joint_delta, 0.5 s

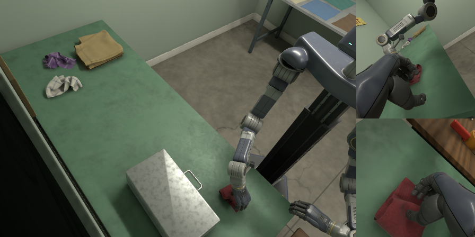R joints -19 41 -15 54 33 -82 -66, 488 74 832, 2 -19 -98, -10 98 -19, 33, tips 15 22 125, 21 70 125, 4 70 126, -13 71 122, -27 72 110. L joints 97 26 -64 89 90 -111 -89, 330 276 923, 10 -46 -88, -18 86 -47, 45, tips 15 -17 124, 21 -77 125, 4 -77 125, -13 -77 121, -28 -79 109. Torso joints 637. Base. Camera 1059 201 2041, -39 -45 -80, -83 55 10

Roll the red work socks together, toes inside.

R505490511504521511482498t500502499i500501500m500500500r500501500l500501500 L500500500499500500500499t500500500i500500500m500500500r500500500l500500500
